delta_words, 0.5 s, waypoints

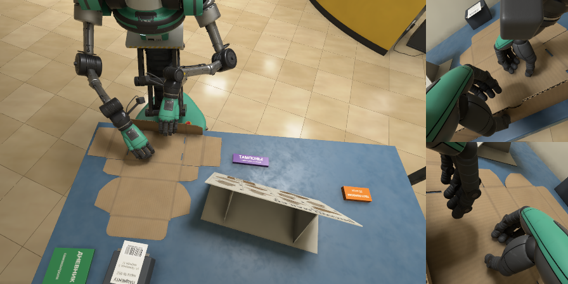R -235 832 472, 15 99 8, 60 -3 -80, 29, tips 15 25 125, 21 69 125, 4 68 125, -13 69 122, -28 72 109. L -171 784 550, -14 99 -6, 3 7 100, 39, tips 16 -21 124, 21 -74 125, 4 -74 125, -12 -75 122, -27 -76 109. Base. Camera 1631, 4 85 52, 100 -4 0

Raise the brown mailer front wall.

R left 1 down 15 away 3 tipaway 2 open 10t501496500i500500500m499513505r500501500l500499500 L right 1 down 4 near 6 tipaway 0 open 1t499501500i500499500r500500500 B500500500
